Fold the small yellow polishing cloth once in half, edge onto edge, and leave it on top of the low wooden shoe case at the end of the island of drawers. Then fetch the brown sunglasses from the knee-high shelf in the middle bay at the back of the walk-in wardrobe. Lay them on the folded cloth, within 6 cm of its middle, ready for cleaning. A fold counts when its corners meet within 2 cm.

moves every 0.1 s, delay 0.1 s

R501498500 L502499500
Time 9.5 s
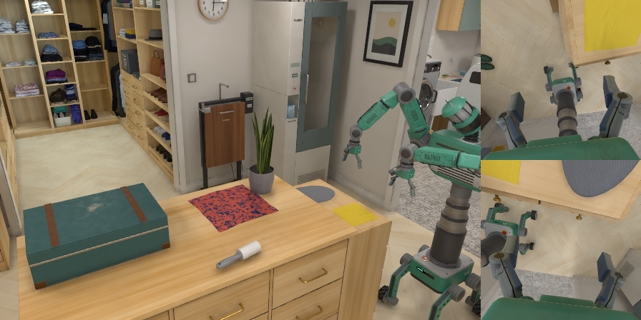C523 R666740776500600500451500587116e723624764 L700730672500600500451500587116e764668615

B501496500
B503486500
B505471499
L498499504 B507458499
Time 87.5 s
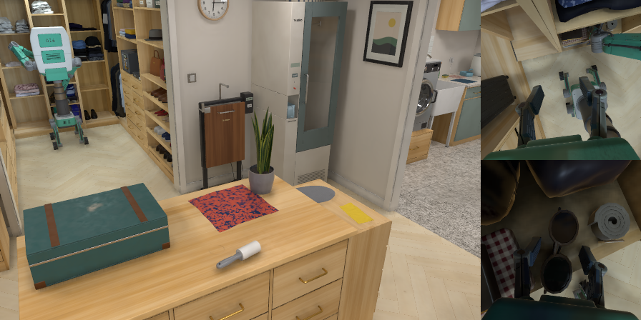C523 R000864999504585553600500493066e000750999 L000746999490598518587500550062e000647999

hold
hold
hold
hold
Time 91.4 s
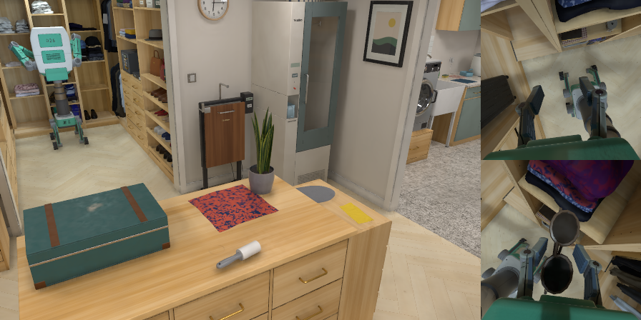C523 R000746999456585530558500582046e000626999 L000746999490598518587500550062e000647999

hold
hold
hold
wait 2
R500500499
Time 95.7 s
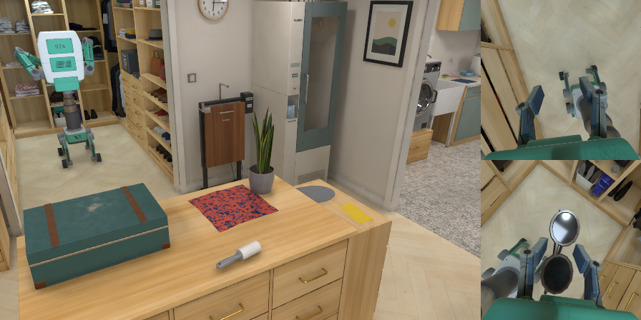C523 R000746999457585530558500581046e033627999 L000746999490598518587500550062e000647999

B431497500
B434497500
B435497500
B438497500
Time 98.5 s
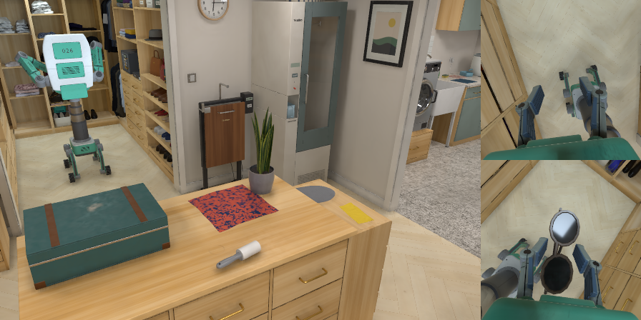C523 R023746999456585530557501582046e089627999 L000746999490598518586500550062e000647999

B463501502
B460500502
B456500503
B452501503
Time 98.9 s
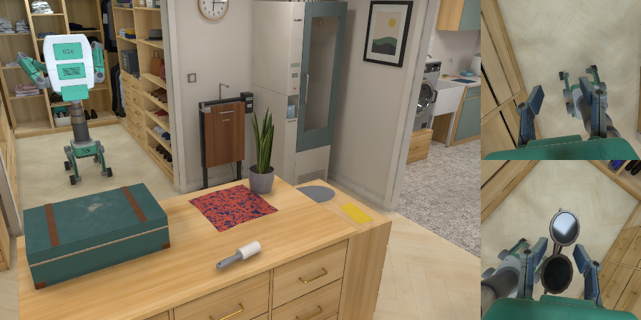C523 R030746999456585530557500582046e095627999 L000746999490598518586500551062e000647999

B449501503
B445501503
B442501504
B439501504
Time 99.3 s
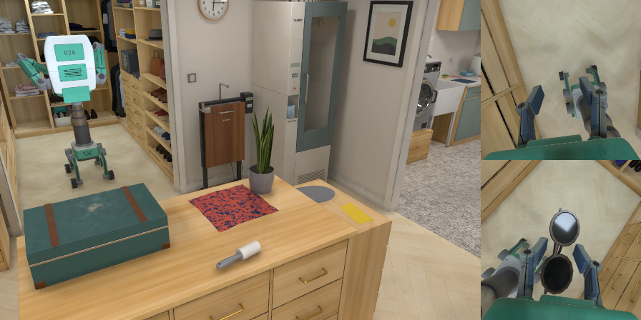C523 R042746999456585529556501583046e108627999 L000746999489598518586500552062e000647999

B437501504
B435501504
B433501504
B431501504
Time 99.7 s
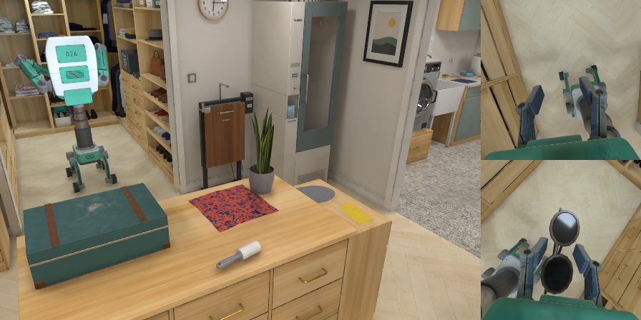C523 R053746999456585529555500583046e118627999 L000746999489598518585500553062e000647999

B429501504
B428501504
B427501504
B426501504
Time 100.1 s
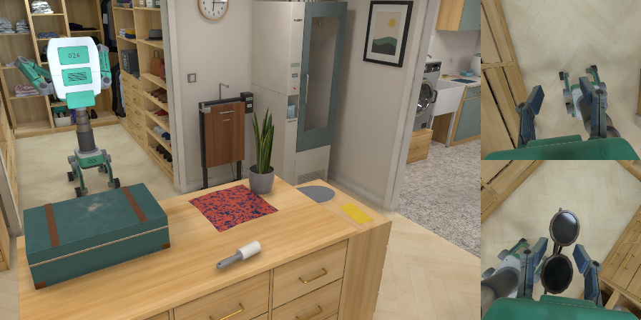C523 R068746999455585528554500584046e133627999 L012746999489598517584500554062e000647999

B426501505
B427501505
B426501504
B427501504
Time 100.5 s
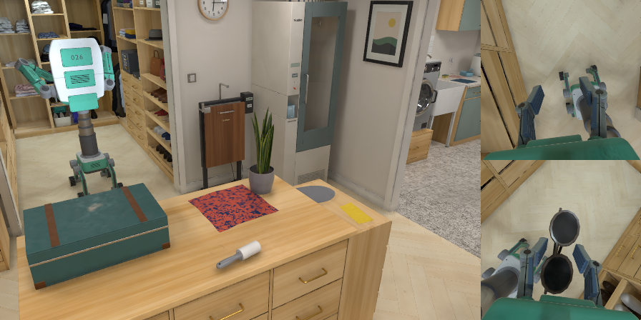C523 R084746999455585528553500585046e149627999 L029746999489598517584500555062e000647999

B427501504
B429501504
B430501504
B432501504
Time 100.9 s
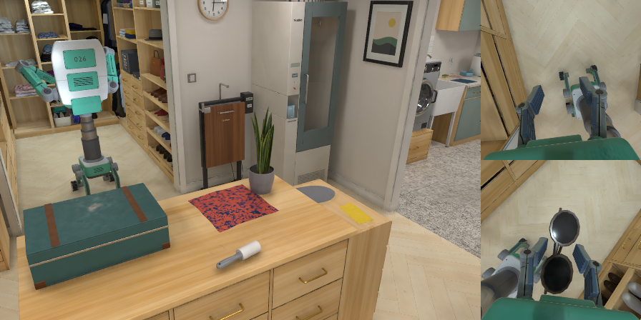C523 R100746999454585527552500586046e165627999 L045746999488598517583500556062e000647999

B433501504
B436501504
B439501504
B442501504
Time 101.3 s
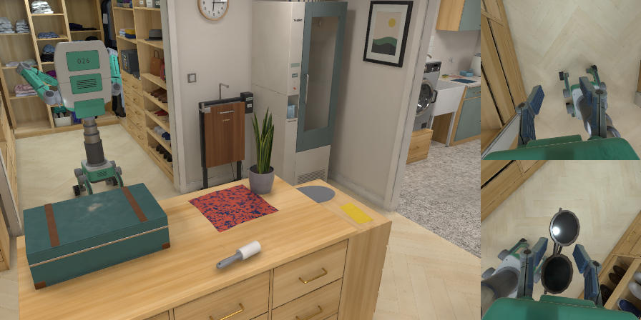C523 R116746999454585527551500586046e183627999 L062746999488598517582500557062e018647999

B445500503
B448500503
B450501503
B454501503
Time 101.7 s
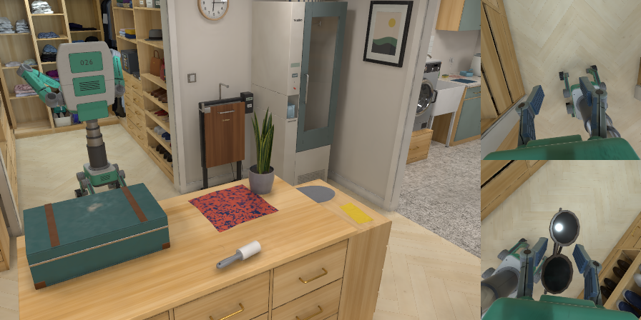C523 R129746999454585526550500587046e195627999 L075746999488598517582500558062e031647999

B458501502
B462501502
B467500502
B471500502
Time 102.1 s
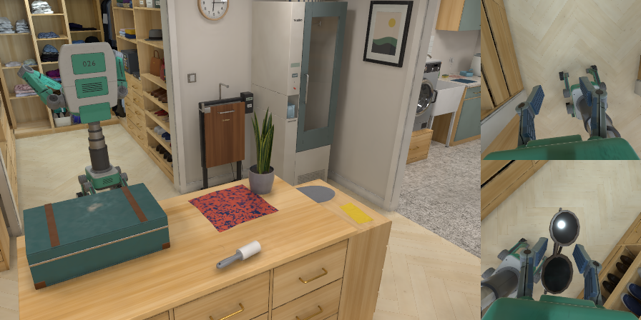C523 R137746999454585526549500587046e202627999 L083746999488598517581500558062e039647999

B475500502
B479501501
B484501501
B488500501
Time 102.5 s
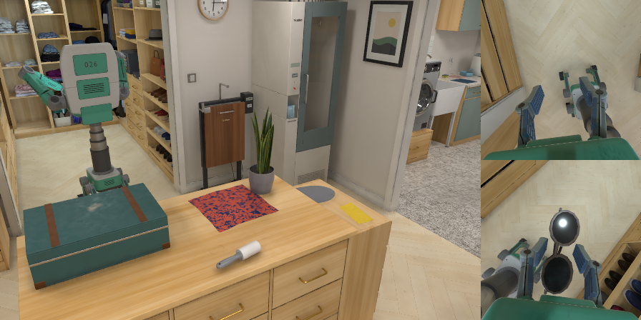C523 R143746999453585526549500587046e209627999 L089746999488598517581500559062e046647999

B493500500
hold
B498500501
B494499503
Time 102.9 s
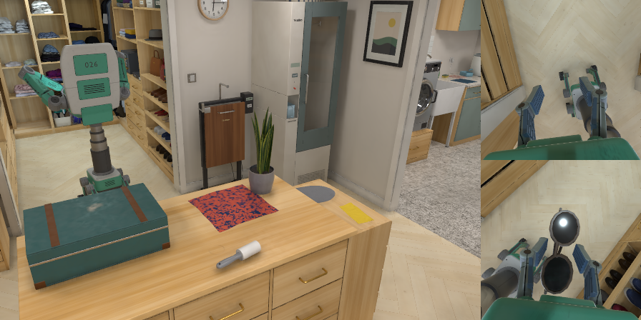C523 R144746999453585526549500587046e210627999 L090746999488598517581500559062e047647999

B490498505
B486497507
B482497509
B477497510
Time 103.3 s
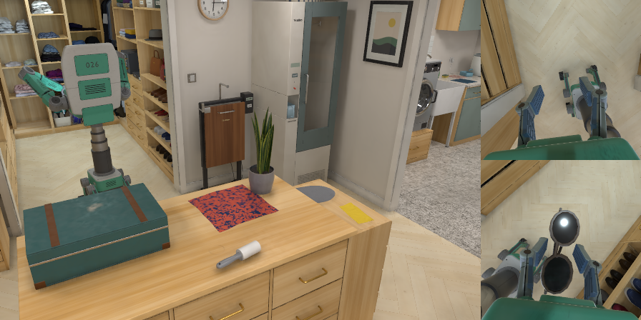C523 R145746999453585525547500588046e212627999 L093746999488598517580500560062e050647999

B474496512
B470495514
B467495516
B463494517
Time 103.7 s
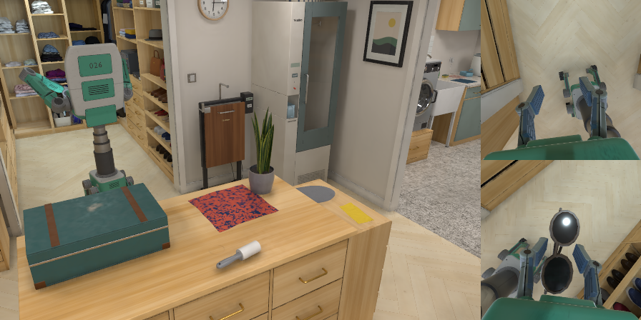C523 R150746999452585523544500590046e217627999 L100746999487598516577500563062e059647999

B460493519
B457493520
B453492522
B450492524
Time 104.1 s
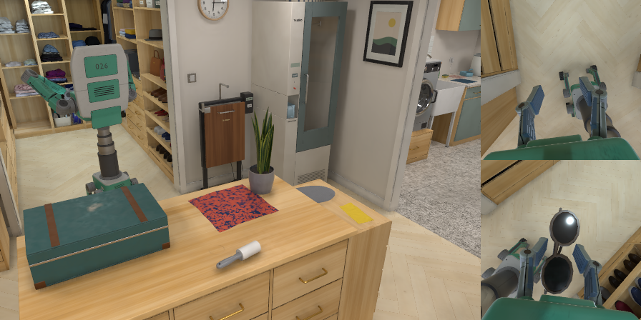C523 R160746999451585520538500593046e227627999 L112746999486598515573500568062e077647992

B448491525
B445491526
B442490527
B439489528
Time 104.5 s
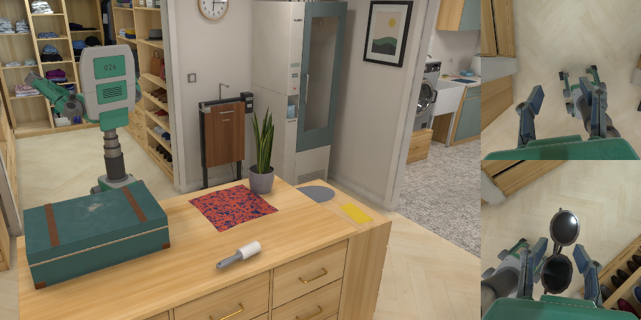C523 R172746999449585516530500595046e238627999 L129746999485598514567500574062e099647967

B438489529
B436489530
B433488532
B432488532
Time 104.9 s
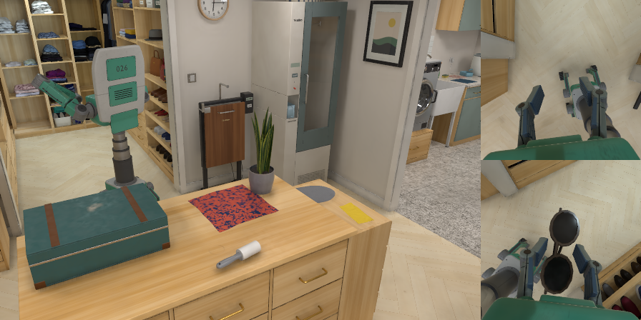C523 R186746999448585511522500598046e250627999 L147746999484598513561500579062e119647948

B431488533
B429487533
B428487534
B428487534
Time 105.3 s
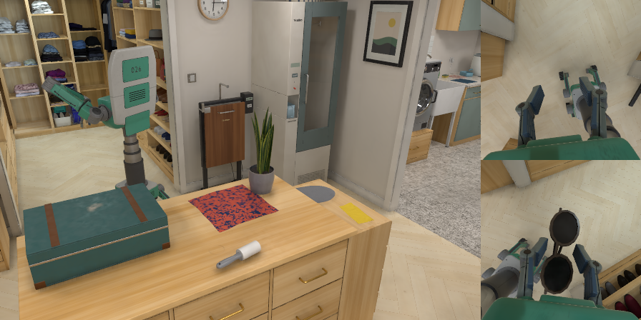C523 R209746999447585506511500599046e272627999 L177746987482598511551500586062e160647915

B427487535
B427487535
B427487534
B427487534
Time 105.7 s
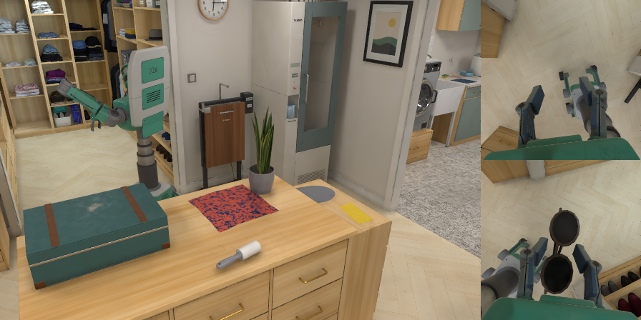C523 R232746999447585500500500600046e292627999 L206746965481598509542500591062e198647892

B427487535
B427487534
B427487534
B429487534
